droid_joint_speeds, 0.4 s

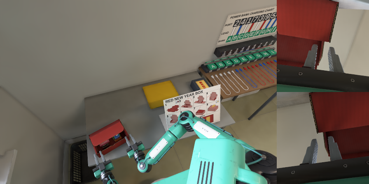R joints 60 -4 -121 93 -29 -99 112, 502 157 897, 98 21 -2, -21 98 -1, 24. L joints 27 68 -91 122 -60 -84 121, 457 369 896, 98 20 -2, -20 98 1, 25. Torso joints 702. Base. Camera 89 167 1872, 61 -15 -78, -31 -95 -5

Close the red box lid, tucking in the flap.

[0.00, 0.00, 0.00, 0.01, 0.00, 0.01, 0.00, 0.78, 0.02, 0.18, 0.03, 0.09, 0.14, 0.16, 0.04, 0.77, 0.000, 0.000, 0.000, 0.000]
